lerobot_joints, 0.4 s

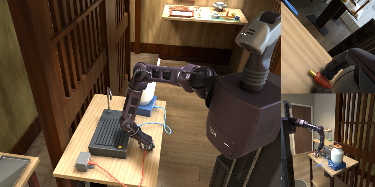R joints 52 72 -120 84 -65 53 21, 167 -393 14, 2 3 -100, -87 49 0, 24, tips 12 21 104, 20 57 105, 6 57 105, -9 34 56, -18 33 49. Torso joints 830. Base. Camera 618 392 980, -38 -73 -57, -89 45 2
{"j1.pos": 51.6, "j2.pos": 71.9, "j3.pos": -120.0, "j4.pos": 83.8, "j5.pos": -64.9, "j6.pos": 53.0, "j7.pos": 20.9, "grip.pos": 30, "thumb_x.pos": 12.5, "thumb_y.pos": 20.8, "thumb_z.pos": 104.3, "index_x.pos": 19.6, "index_y.pos": 57.3, "index_z.pos": 104.9, "middle_x.pos": 5.7, "middle_y.pos": 57.3, "middle_z.pos": 104.8, "ring_x.pos": -8.5, "ring_y.pos": 34.2, "ring_z.pos": 55.6, "little_x.pos": -17.7, "little_y.pos": 33.3, "little_z.pos": 49.4, "t1.pos": 830.4, "forward.pos": 0.0, "left.pos": 0.0, "turn_left.pos": 0.0}

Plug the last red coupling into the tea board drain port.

{"j1.pos": 51.7, "j2.pos": 71.9, "j3.pos": -119.9, "j4.pos": 83.8, "j5.pos": -64.9, "j6.pos": 53.0, "j7.pos": 21.0, "grip.pos": 20, "thumb_x.pos": 12.5, "thumb_y.pos": 24.8, "thumb_z.pos": 104.3, "index_x.pos": 19.6, "index_y.pos": 53.3, "index_z.pos": 104.9, "middle_x.pos": 5.7, "middle_y.pos": 53.3, "middle_z.pos": 104.8, "ring_x.pos": -8.5, "ring_y.pos": 34.2, "ring_z.pos": 55.7, "little_x.pos": -18.2, "little_y.pos": 33.2, "little_z.pos": 49.0, "t1.pos": 830.4, "forward.pos": 0.0, "left.pos": -0.1, "turn_left.pos": 0.0}
